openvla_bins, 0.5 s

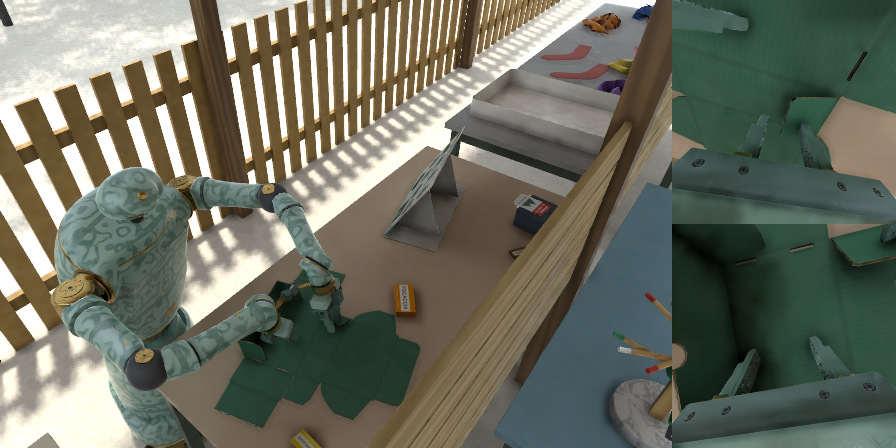R -157 323 1420, 16 47 87, 94 21 -29, 70. L -5 284 1418, 23 85 48, 36 -53 77, 43. Base. Camera 1178, -3 -76 -65

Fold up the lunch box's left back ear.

128 128 128 128 128 128 162 127 137 131 128 128 128 100 128 128 128
